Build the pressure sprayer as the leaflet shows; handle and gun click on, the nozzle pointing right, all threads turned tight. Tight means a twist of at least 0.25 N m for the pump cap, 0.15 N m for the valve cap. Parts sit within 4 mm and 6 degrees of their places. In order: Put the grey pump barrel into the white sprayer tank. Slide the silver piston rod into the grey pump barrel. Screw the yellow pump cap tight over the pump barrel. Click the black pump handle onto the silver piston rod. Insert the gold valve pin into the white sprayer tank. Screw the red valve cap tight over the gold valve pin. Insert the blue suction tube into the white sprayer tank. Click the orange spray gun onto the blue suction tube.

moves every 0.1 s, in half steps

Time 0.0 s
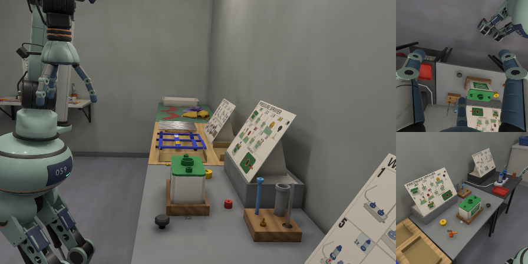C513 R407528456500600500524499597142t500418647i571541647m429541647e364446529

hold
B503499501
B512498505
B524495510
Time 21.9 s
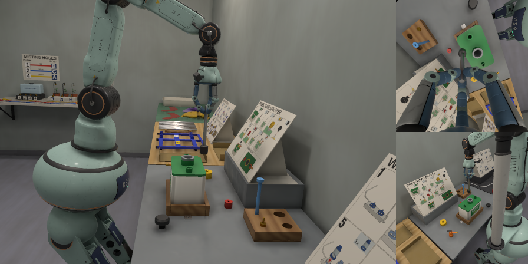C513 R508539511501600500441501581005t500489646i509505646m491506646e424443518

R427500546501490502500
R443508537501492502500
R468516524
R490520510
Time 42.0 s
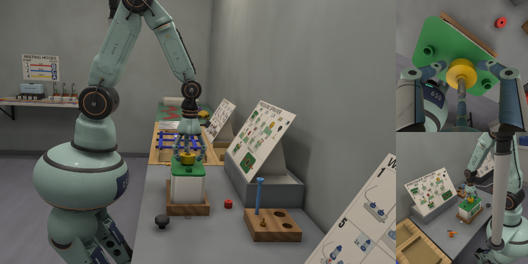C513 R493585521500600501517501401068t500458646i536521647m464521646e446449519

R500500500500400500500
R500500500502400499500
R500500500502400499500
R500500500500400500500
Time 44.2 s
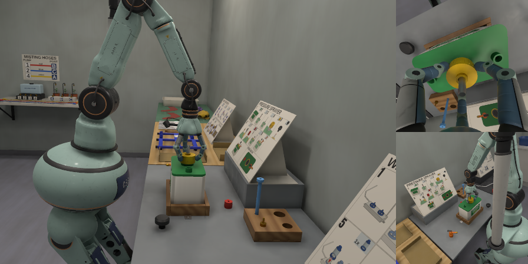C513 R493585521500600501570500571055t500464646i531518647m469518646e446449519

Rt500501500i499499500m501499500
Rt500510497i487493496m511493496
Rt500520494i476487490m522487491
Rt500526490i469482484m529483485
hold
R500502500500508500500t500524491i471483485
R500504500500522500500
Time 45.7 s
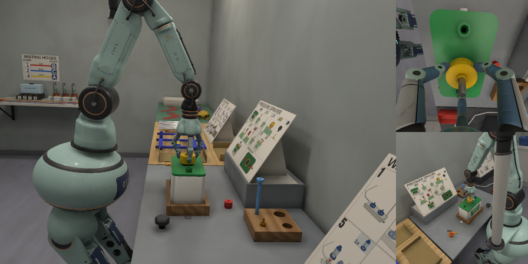C513 R493585521500600501589501455051t500466646i529516646m472517646e447449519

R501504502501598502500
R501504502500598500500
R501504502500598500500
R501502502500600500500
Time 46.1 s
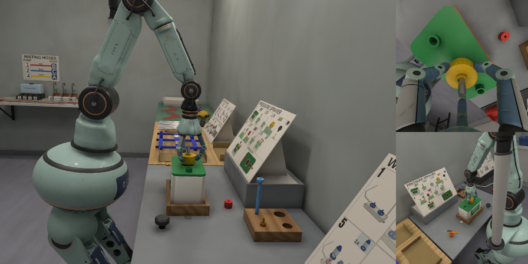C513 R493586521500600501536501407051t500466646i528517646m472517646e447449518

R501502502500600500500
R501502502501598502500
R501502502501598502500
R503502500500600500500
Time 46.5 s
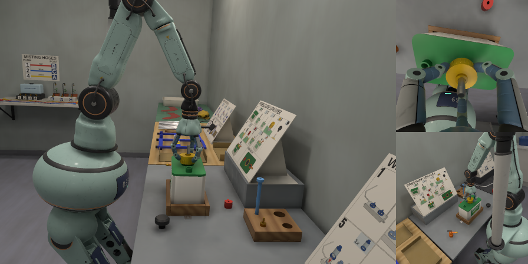C513 R493586521499600501473501404051t500466646i528517646m472517646e447449518

R503502500500598500500
R501502502500598500500
R501502502501588502500
R501502502501572502500i472483486m527482486
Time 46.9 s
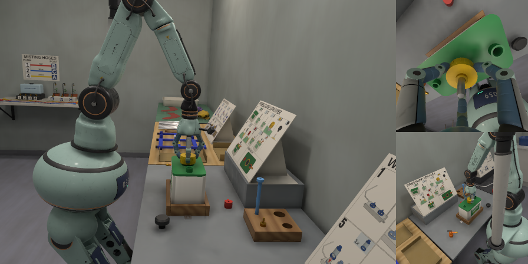C513 R493586521500600501412500453051t500466646i529517646m472517646e447449519

R502502499500546500500
R502502499500520500500
hold
hold
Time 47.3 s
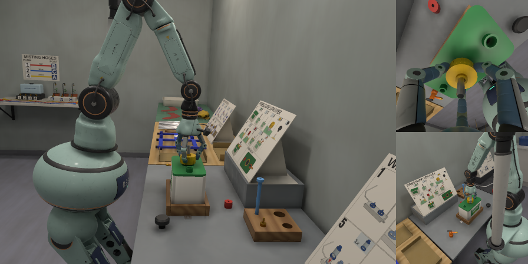C513 R493586521500600501404500473051t500466646i528517646m471517646e447449518

Rt500518494i478487491m521486491
Rt500506499i492495498m508495498
Rt500499500i501500500m499500500
Rt500497500i503501500m498501500
Rt500495500i504502500m496502500
Rt500494500i506503500m494503500
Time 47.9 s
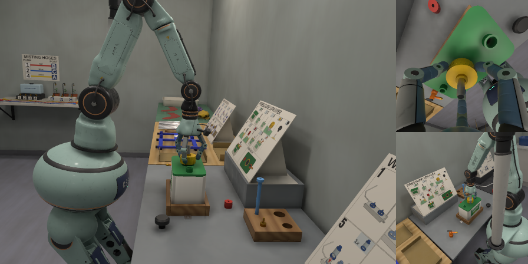C513 R493586521500600501404500473059t500461646i532518646m468518646e447449518

R500500500t500496500m494503500
Rm497502500
R498500501500498500500
R500498500500484500500
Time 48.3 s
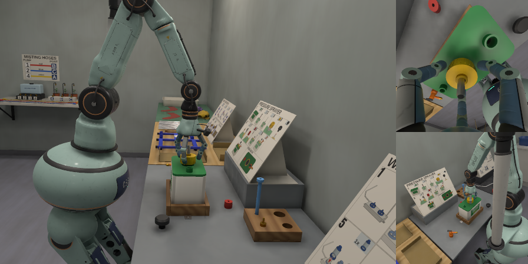C513 R493586521500600501404500471067t500458646i536521646m464521646e447449518

R500498500500466500500
R500498500500438500500
R500500500500414500500
R500500500499404498500
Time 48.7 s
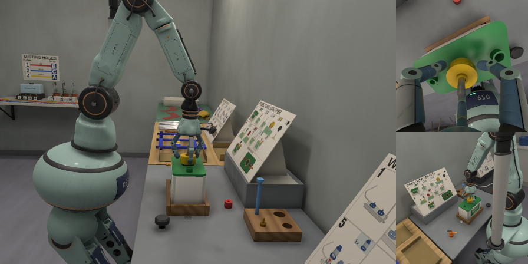C513 R493586521499600501431500428067t500458646i536521646m464521646e447449518

R500500500499400498500
R500500500500398500500
R500500500500400500500
R500500500502400499500
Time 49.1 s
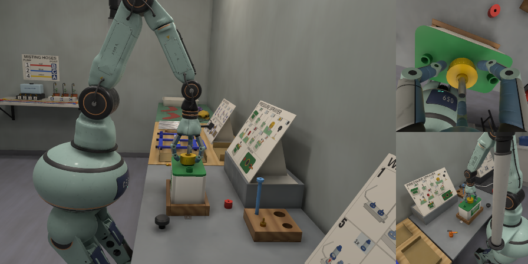C513 R493586521500600501500501400067t500458646i536521646m464521646e447449519

R500500500502402499500
R500500500500400500500
R500500500500398500500
R500500500500400500500
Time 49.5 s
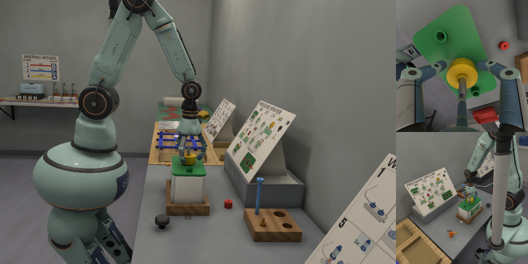C513 R493586521500600501562501421067t500458646i536521646m464521646e447449519

R500500500500400500500
R500500500502400499500
R500500500502402499500
R500500500499400498500
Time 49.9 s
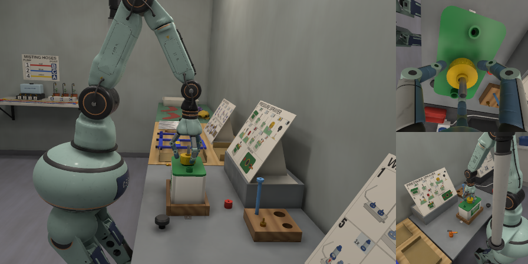C513 R493586521500600502599501485067t500458646i536521646m464521646e447449518

R500500500499400498500
R500500500500400500500
R500500500500402500500
R500500500500400500500
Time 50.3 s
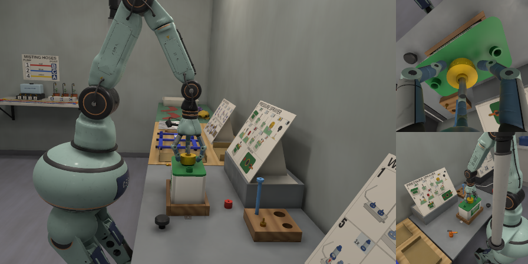C513 R493586521500600501577500564067t500458646i536521646m464521646e447449519

R500500500500398500500
R500500500500400500500
R500500500500404497500
R500500500500426497500
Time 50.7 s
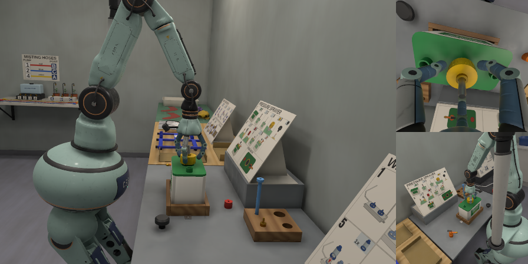C513 R493586521500600501522499598067t500458646i536521646m464521646e447449518

R500500500500454500500
R500500500500478500500
hold
hold
Rt500504500i496498500m504498500
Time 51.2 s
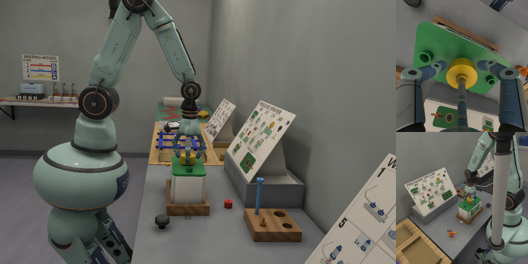C513 R493586521500600501500499600067t500458646i536521646m464521646e447449518

hold
Rt500504500m504498500
Rt500504500i496498500m504498500
Rt500504500i496498500m504497500
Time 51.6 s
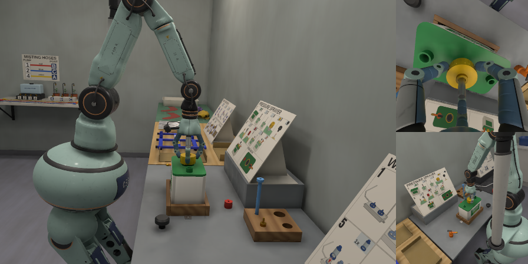C513 R493586521500600501500499600057t500464646i531518646m469518646e447449518

Rt500504500m504497500
Rt500499500i500499500m499500500
Rt500511497i486492496m514492495
Rt500523492i472484487m528484487
Rt500532486i463479478m538478477
R500500500500502500500i464479478m537479478
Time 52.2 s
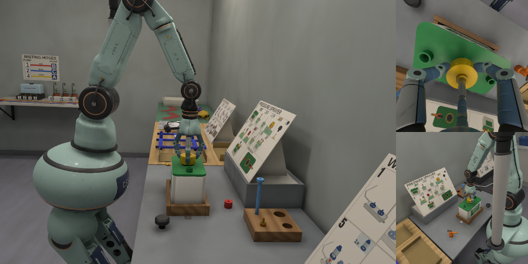C513 R493586521500600501501499600050t500467646i529517646m471517646e447449518

R500504500500514500500
R500506500500532500500t500529487
R500506500498562501500m535478479
R500506500500586503500
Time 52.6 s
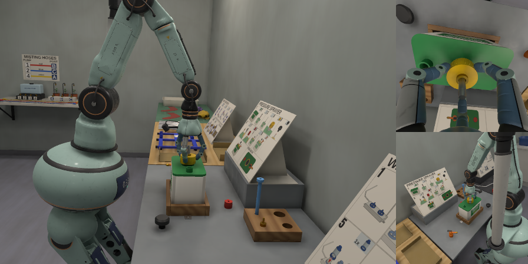C513 R493586521500600501526499597050t500467646i529517646m472517646e447449519

R500506500501596502500
R500504500500598500500
R500504500500598500500
R500504500501600502500
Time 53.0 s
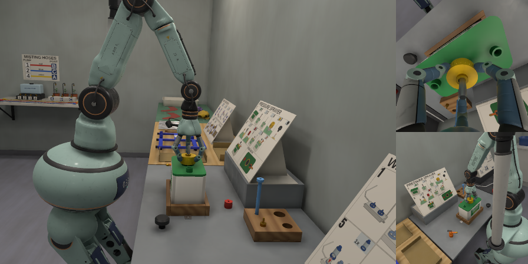C513 R493586521500600501583499556050t500467646i529517646m472517646e447449519

R500504500501600502500
R500504500498598501500
R500504500498598501500
R500504500501600502500
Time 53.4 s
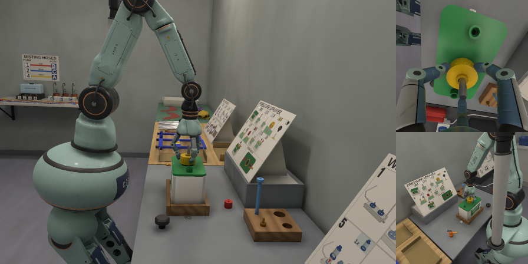C513 R493586521500600501597500476050t500467646i529517646m472517646e447449519

R500504500501600502500
R500504500500598500500
R500502500500600500500
R500502500501600502500
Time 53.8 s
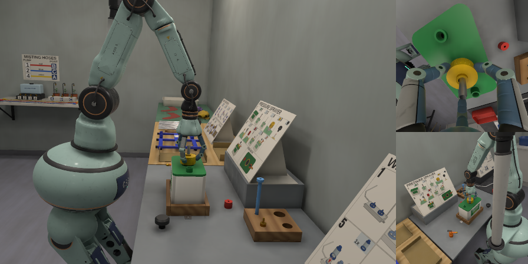C513 R493586521500600501563500422050t500467646i529517646m472517646e447449519

R500502500501600502500
R500502500501598502500
R500502500500598500500
R500502500500596500500
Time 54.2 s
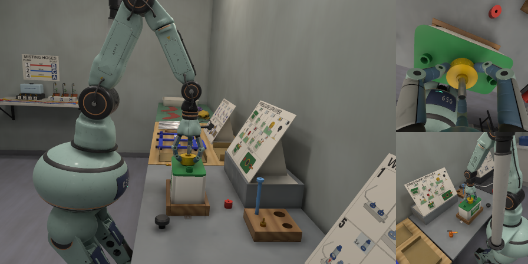C513 R493586521500600501484501401050t500467646i529517646m472517646e448449519

R500502500501578502500
R500502500501558502500
R502502499500534500500i460485479m530473480
Ri458489479m527470480
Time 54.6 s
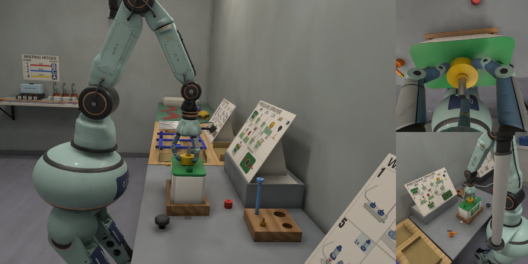C513 R493586522499600501451500413050t500467646i533509645m478523645e448450519

Ri457492479m525468481
Ri456493478m524467480
Rt500523491i464491484m522474485
Rt500508498i488497497m508491497
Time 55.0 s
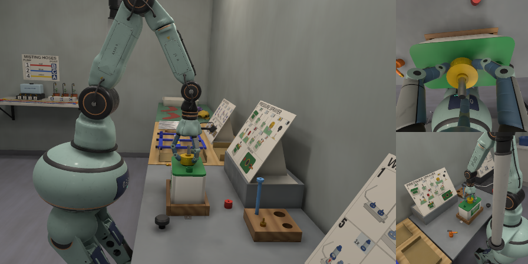C513 R493586521499600501452500412050t500467646i533510645m477523645e448450519

Rt500499500i501500500m500501500
Rt500497500i503500500m499502500
Rt500495500i504502500m497503500
Rt500493500i504507500m490501500
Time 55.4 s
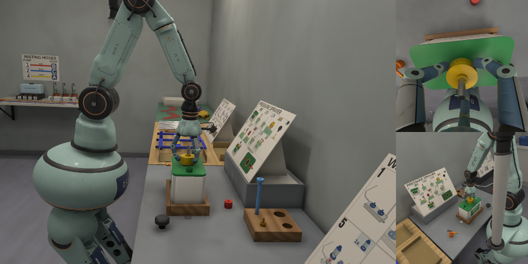C513 R493587521499600501450500413058t500462646i536511646m474525646e448450519

Ri502509501m489501501
Rt500497501m490497501
Ri499505501m495497501
Rm498497500
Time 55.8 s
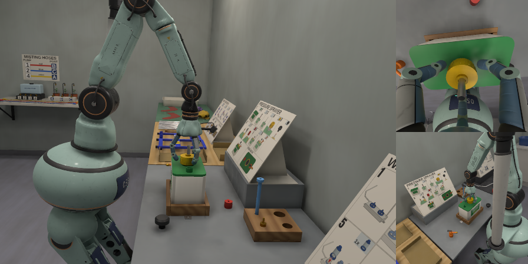C513 R493587521499600501450501413069t500458647i537520647m463522647e448450519

Rm500498500
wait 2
R498490501t500504499i496498499m503498499
R498476501t500513497i484491496m515491496
R500456500t500506499i493496499m507496499
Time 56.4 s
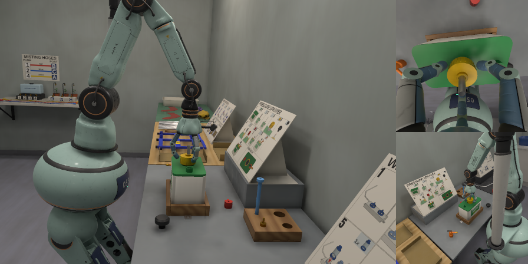C513 R493584521500600501450501413059t500462646i532518646m467519645e445449519

R500438497t500514497i483490495m517490495
R495422486500496500500t500494502i506504502m494503503
R489424471500490500500m492504503
R481462440500480500500m489506503
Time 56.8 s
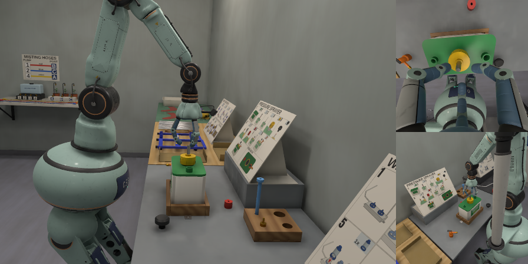C513 R492569518500600501453501411051t500465646i528516646m471516646e431444518

R472502411498470501500
R469522399498466501500t500499500i502501500
R469526399498466501500
R467530398498466501500
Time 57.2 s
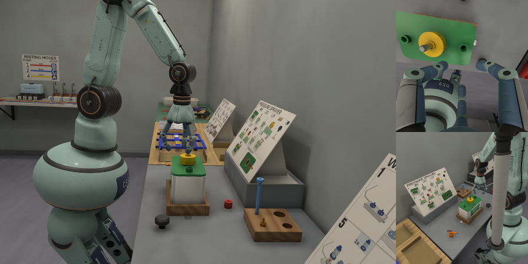C513 R487571501500600502473502404061t500461647i534519647m466519647e430444516

R470534401496466501500
R470546405496468501500
R472560414497470500500
R478580432497476500500
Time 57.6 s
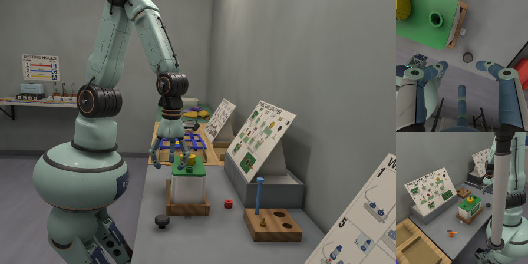C513 R480579480500600501497501400062t500461647i534519647m466519647e439447508

R483594450498482501500
R490604470498490501500
R497604485497496500500
R499592496
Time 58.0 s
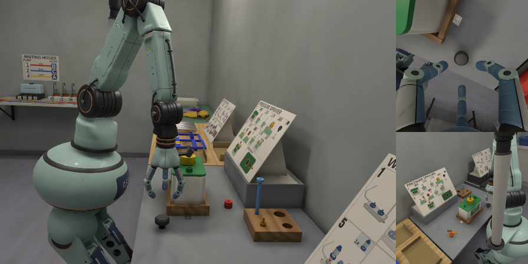C513 R477602471500600501508501400062t500461647i534519647m466519647e457458493

R500576500
R498554501
R500532500
R500514500
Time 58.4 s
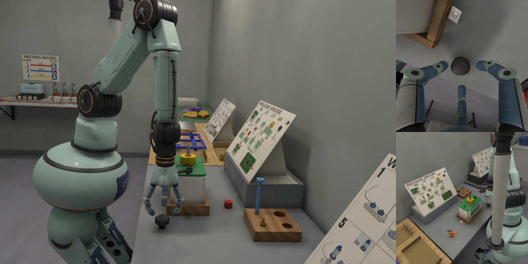C513 R477614471500600500508500400062t500461647i534519647m466519647e466466486

hold
hold
hold
hold
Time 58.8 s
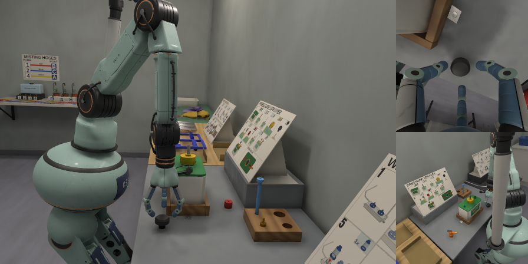C513 R477614470500600500508500400062t500461647i534519647m466519647e466467486

R500506503
R498516504
R497526502502500499500
R498532501
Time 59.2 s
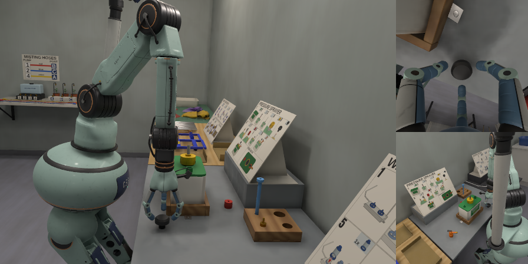C513 R476619471500600501508501400062t500461647i534519647m466519647e468469484

R500530500
R500520500
R500510500
R500504500499500498500
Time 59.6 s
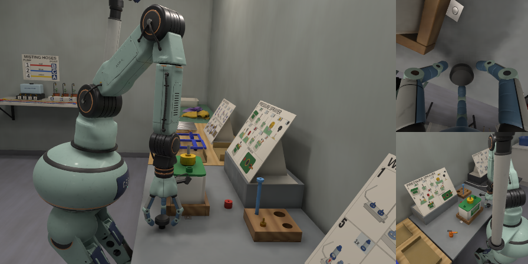C513 R476623471500600501508501400062t500461647i534519647m466519647e472473482

hold
hold
Rt500505500i496498500m504498500
hold
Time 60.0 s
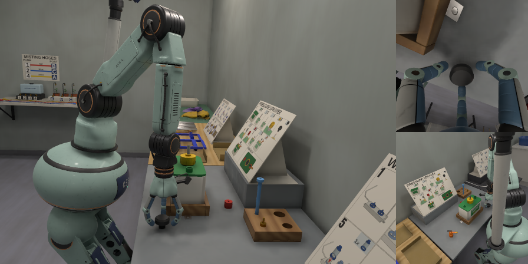C513 R476623471500600500508500400061t500462647i533519647m467519647e472474482

Rt500506500i495497500m504498500
Rt500506500i496497500m504498500
Rt500506500i496497500m504498500
Rt500506500i495497500m504498500
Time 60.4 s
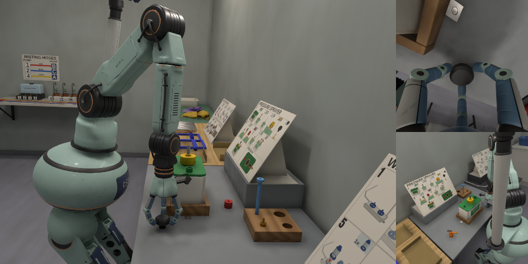C513 R476623471500600500508500400047t500470647i527515647m472517647e472473482

Rt500503500i495498500m504497500
Rt500500499i495498500m500499500
Rt500506498i493496498m507495498
Rt500519493i480488490m522487490
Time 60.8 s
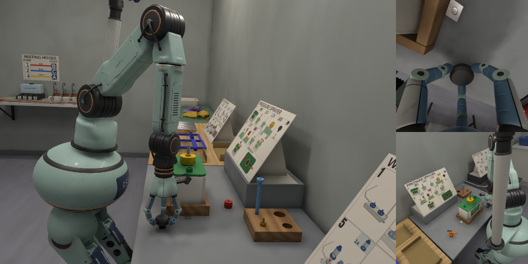C513 R476623471500600500508500400043t500471647i525514647m472516647e472473482

Rt500529486i468481479m535480479
Rt500532483i464479475m538478475
hold
Rt500530485
Rt500529485i465479476
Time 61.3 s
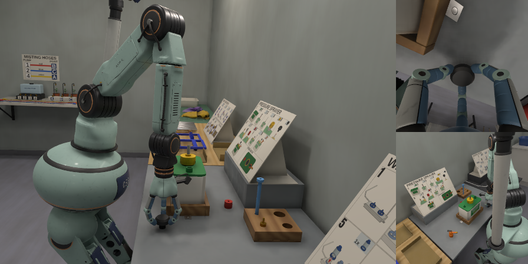C513 R476623471500600500508500400040t500474646i524514646m474516646e472474482

hold
hold
R500490500
R498478501
R498466501
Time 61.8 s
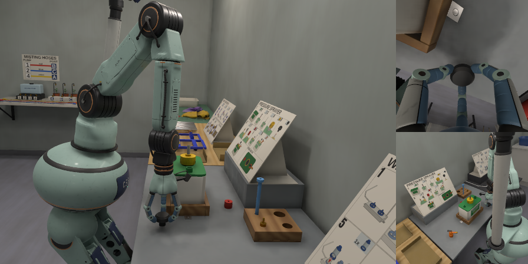C513 R476619471501600500508500400040t500474646i524514646m474516646e470471483

R500458500
R498454501501498502500
R501434509500496503500
R503410518500494503500
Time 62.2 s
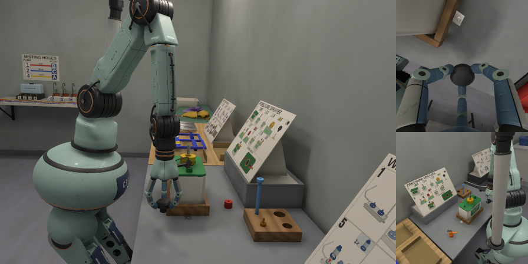C513 R477606473501600500510500401040t500474646i524514646m474516646e462462490

R507402530500490503500
R512404543501484502500
R518414559500480500500
R523422570500476500500
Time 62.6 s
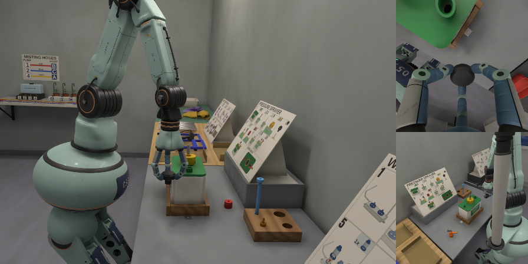C513 R479588481501600500520500402040t500474646i524514646m474516646e445449506

R528430579503472500500
R530434585503470500500
R530438589503468500500
R529442588503468500500
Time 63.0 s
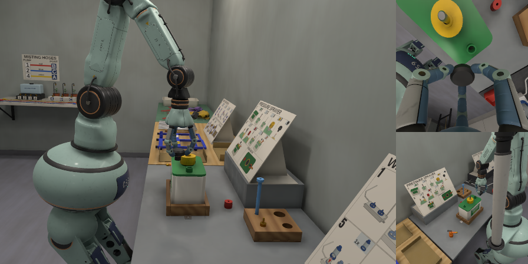C513 R486572501500600500544499410040t500474646i524514646m474516646e431445516

R529442588503470500500
R528442586506470501500
R527454577506472501500
R523472562503478500500
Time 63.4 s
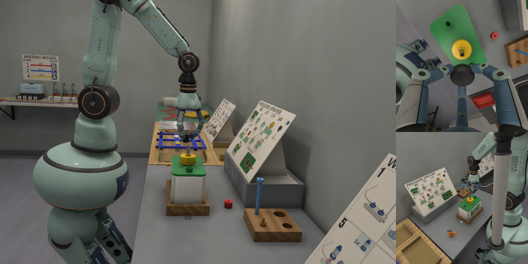C513 R492561518500600500562500421040t500474646i524514646m474516646e424443518

R515494541503486500500
R506514518
R504514505
hold
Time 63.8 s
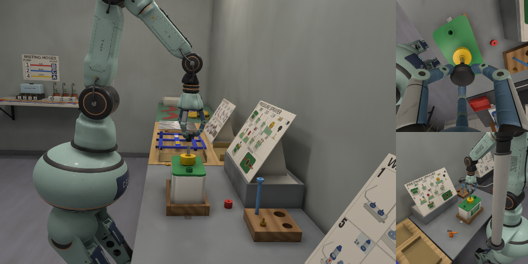C513 R493563521500600501565501424040t500474646i524514646m474516646e427444518

R500500500502500499500
R498500501m538479475
hold
hold
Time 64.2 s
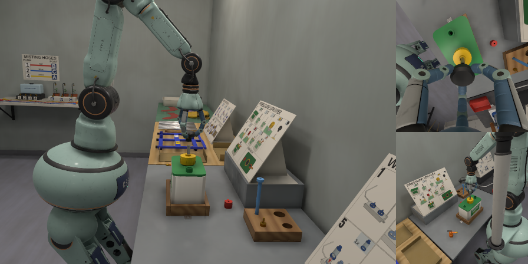C513 R493563521500600502565501424040t500474646i524514646m474516646e426444518

hold
R502506503
R504512505497500500500
R502516506
R502518506497500500500
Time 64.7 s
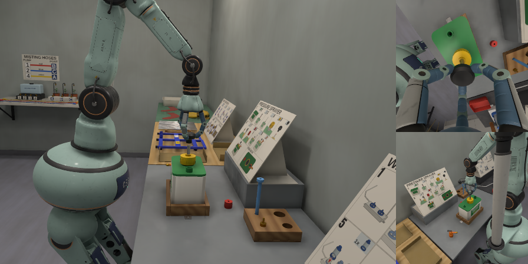C513 R493564522500600501565500424040t500474646i524514646m474516646e428444518

R502520503
R500520500
R500518500
R500516500
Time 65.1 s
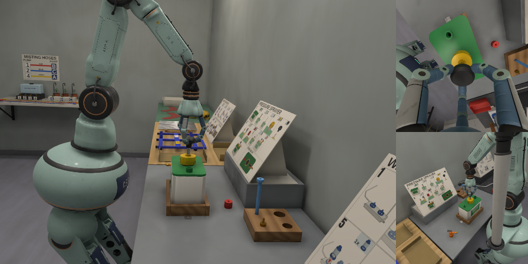C513 R494569522500600500565500424040t500474646i524514646m474516646e432445518

R500516500i464480475m537478475
R500516500
R500518500
R501522502i465480476m536478476
